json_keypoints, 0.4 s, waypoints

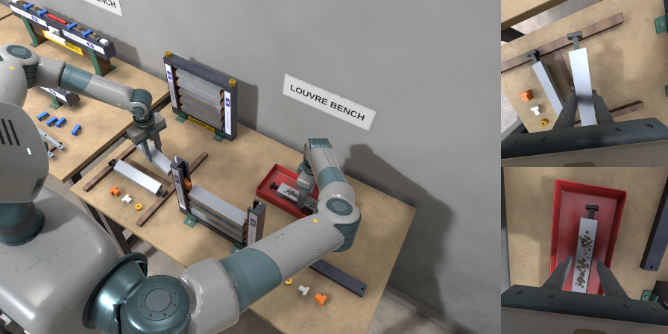R 740 -245 809, 0 -1 -100, -100 0 0, 62. L 574 310 839, 0 0 -100, 98 -21 0, 35. Base. Camera 0 -437 1902, 54 31 -79, 53 -84 3
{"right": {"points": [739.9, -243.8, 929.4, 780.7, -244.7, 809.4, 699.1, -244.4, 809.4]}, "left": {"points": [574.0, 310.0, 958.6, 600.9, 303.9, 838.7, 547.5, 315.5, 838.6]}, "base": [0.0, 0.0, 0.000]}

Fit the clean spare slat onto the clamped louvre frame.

{"right": {"points": [707.3, -283.1, 968.2, 748.1, -284.0, 848.2, 666.4, -283.7, 848.2]}, "left": {"points": [570.8, 302.5, 1077.0, 581.1, 300.3, 957.1, 561.1, 303.9, 957.0]}, "base": [0.0, -0.1, 0.000]}
